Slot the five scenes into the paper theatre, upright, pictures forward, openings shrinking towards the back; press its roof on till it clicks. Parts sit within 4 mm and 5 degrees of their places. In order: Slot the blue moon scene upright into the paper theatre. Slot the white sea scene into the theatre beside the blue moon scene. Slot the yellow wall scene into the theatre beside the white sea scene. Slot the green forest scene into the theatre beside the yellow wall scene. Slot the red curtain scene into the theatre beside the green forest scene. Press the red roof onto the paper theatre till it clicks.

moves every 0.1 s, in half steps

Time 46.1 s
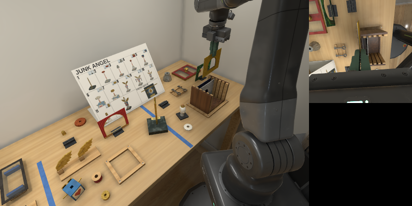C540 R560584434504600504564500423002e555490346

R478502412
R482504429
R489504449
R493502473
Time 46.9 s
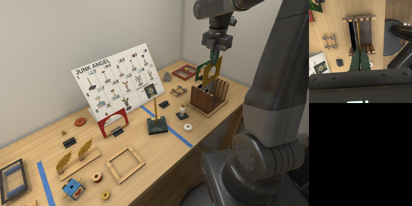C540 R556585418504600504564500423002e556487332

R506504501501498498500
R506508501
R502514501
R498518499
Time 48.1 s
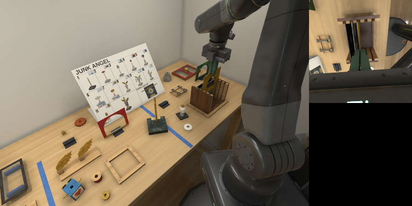C540 R557601419501600501565500424002e555489343

R501582498499500502500
R499570497
R499552497
R498530499
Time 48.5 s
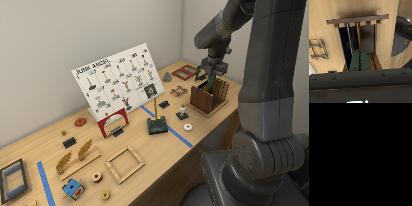C540 R558617419500600500565500424002e554493353

R499516497
hold
hold
R498500499500500500510
R498500499500500500508
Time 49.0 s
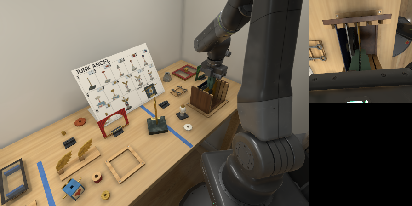C540 R558619419500600500565500424002e553494355

hold
hold
R499494497
R499474497
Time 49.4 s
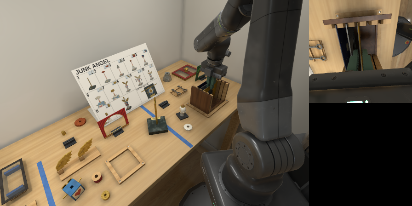C540 R558618419500600500565500424009e553494354

R500450500500500500519
R501428510
R502418527
R504424551500502500500
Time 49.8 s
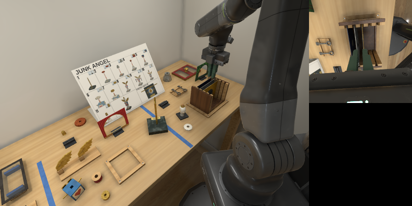C540 R558602424500600500565500424020e555491348

R507438574
R509460590
R508478596500502500500
R509494598
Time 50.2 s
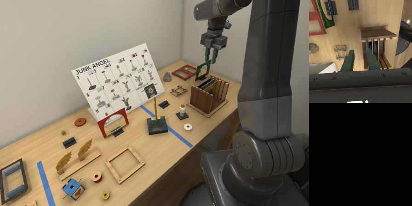C540 R560595444500600500564500423028e555495358

R510506599
R509516598503502499500
R508522596
R508526591500502500500
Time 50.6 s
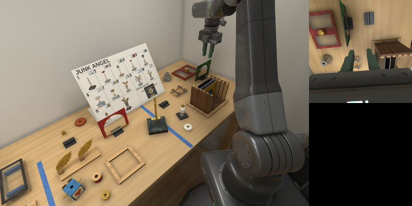C540 R562598466500600500563500422028e555507377

R509526587
R506522569
R503514546
R501504522
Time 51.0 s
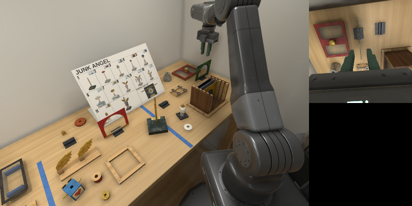C540 R564603480500600499562499422028e555519390

hold
R499498497
hold
R498504499
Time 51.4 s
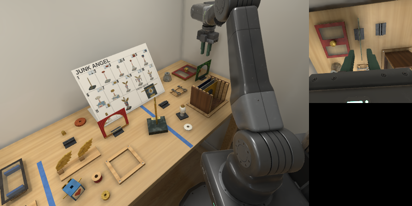C540 R564603480500600500562500422028e555520391

R500522504
R499544509503500499500
R500560507
R500562500500500500494
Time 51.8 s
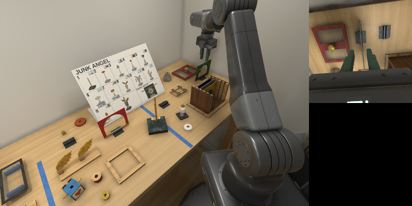C540 R564614482500600500562500422028e555523394

R499550497
R499532497
R499516497503500499494
hold
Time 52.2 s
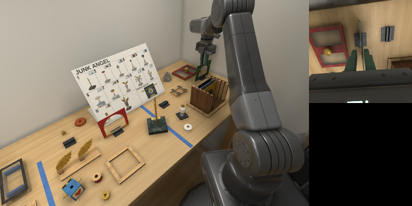C540 R564620482500600501562501422016e554526396

R499498497500500500500
R499498497500500500494
hold
R498498499500500500497
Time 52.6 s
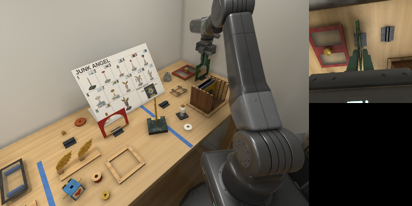C540 R564620482500600501562501422005e554526396

hold
R499498497500500500497
R499498497
hold
hold
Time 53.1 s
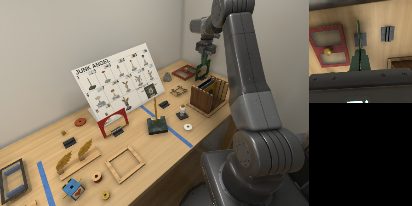C540 R564620482500600501562500422002e554526396

R499476497
R498450496500500500504
R498426485
R498414473
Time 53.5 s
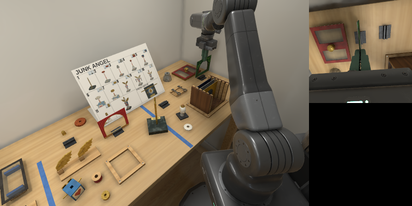C540 R564611481500600501562501422002e555522393

R496412456501500498500
R494418440
R491430425501498498500
R492444416502498497500
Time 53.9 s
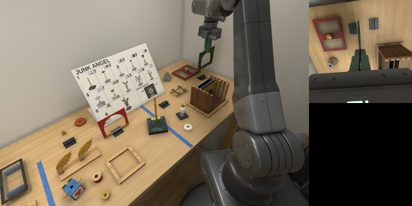C540 R563593469501600502563501422002e555508378

R492456409502498497500
R493468403499498497500
R492478400499498497500
R491486399501498498500
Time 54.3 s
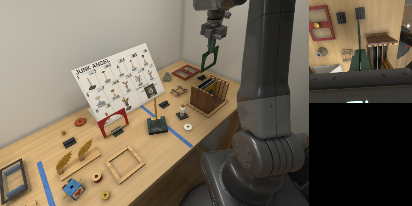C540 R561586448503600503564500423002e555496359

R493494398501498498500
R493498398
R494500401
R494500408
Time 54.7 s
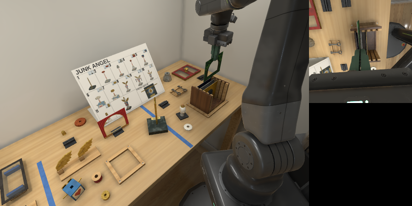C540 R560585426504600504565500424002e556488339

R497500428500500500500
R496500449
R498500473
R499500490
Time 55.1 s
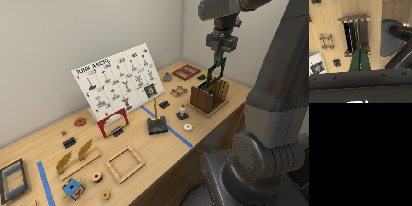C540 R559585414504600504565500424002e558486329

hold
hold
R503508499501500498500
R504516500502500497500
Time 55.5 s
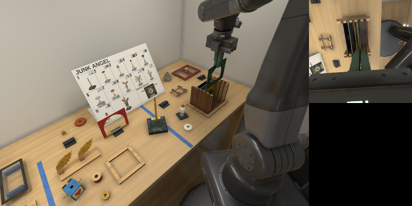C540 R560587415505600504565500424002e558486329

R503520499
R499520497
R498516496
R496512495
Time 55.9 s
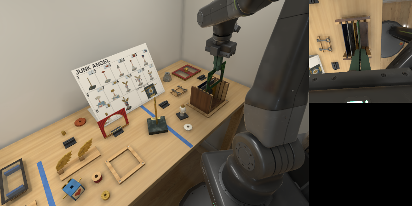C540 R560591415506600505565500424002e557486331

R499516497499500502500
R503526499497500505500
R503546502494500506500
R505566503494500506500
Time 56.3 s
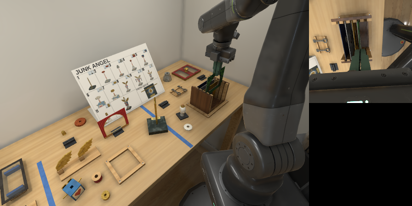C540 R560599415502600501565500424002e557488336

R503578502
R502582501
R499570497
R499550497
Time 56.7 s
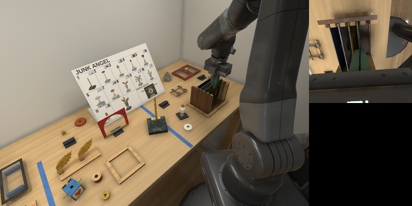C540 R561616415501600501565500424002e555491349

R499530497
R499516497
R499506497
hold
hold
